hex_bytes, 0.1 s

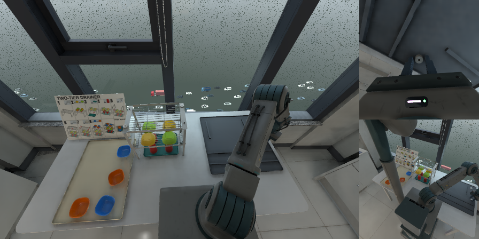R 552 768 492, 0 100 0, -68 0 74, 31. Base. Camera 790, 0 75 66, 100 0 0

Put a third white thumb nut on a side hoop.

803804801800800800FFF800800800
